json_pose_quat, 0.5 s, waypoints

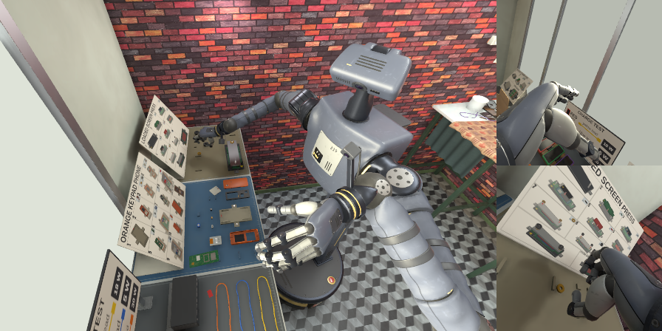R 433 -582 929, 25 -24 -94, 82 -46 33, 20, tips 17 23 107, 17 71 108, 6 44 74, -10 40 66, -21 39 60. L 483 245 1409, 80 -46 -38, -58 -73 -35, 96, tips 15 12 123, 21 -106 124, 4 -106 125, -13 -107 122, -28 -104 102. Base. Camera 613 428 1805, -29 -63 -72, -91 40 1
{"right": {"position": [0.433, -0.582, 0.929], "rotation": [0.169, 0.853, 0.492, 0.047], "gripper": 0.020, "thumb": [0.017, 0.023, 0.107], "index": [0.017, 0.071, 0.108], "middle": [0.006, 0.044, 0.074], "ring": [-0.010, 0.040, 0.066], "little": [-0.021, 0.039, 0.060]}, "left": {"position": [0.483, 0.245, 1.409], "rotation": [0.035, 0.747, -0.364, 0.556], "gripper": 0.096, "thumb": [0.015, 0.012, 0.123], "index": [0.021, -0.106, 0.124], "middle": [0.004, -0.106, 0.125], "ring": [-0.013, -0.107, 0.122], "little": [-0.028, -0.104, 0.102]}, "base": [0.000, 0.000, 0.000]}

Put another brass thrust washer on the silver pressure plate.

{"right": {"position": [0.456, -0.605, 0.867], "rotation": [0.002, 0.866, 0.501, 0.000], "gripper": 0.019, "thumb": [0.016, 0.023, 0.107], "index": [0.016, 0.071, 0.108], "middle": [0.006, 0.043, 0.074], "little": [-0.021, 0.039, 0.059]}, "left": {"position": [0.484, 0.245, 1.408]}}
